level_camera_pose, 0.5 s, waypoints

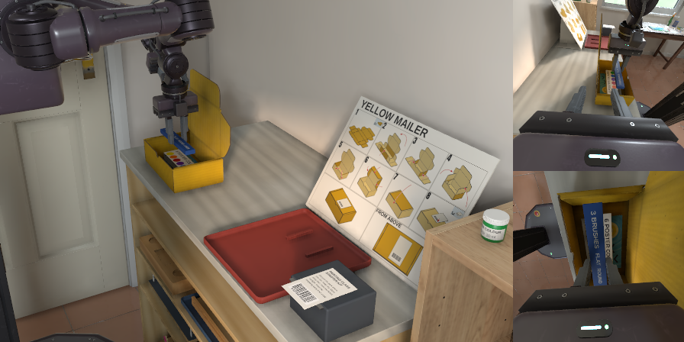R -213 643 1530, 0 100 0, 88 0 48, 27. L -235 555 1749, 41 42 -81, -89 -2 -46, 46. Base. Camera 748, 0 44 90, 100 0 0
R447661633500600500588500548027 L441639687541542419411498454046 B500500500

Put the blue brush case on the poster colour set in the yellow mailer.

R446661634500600500588500548025 L441639687541542419411499454046
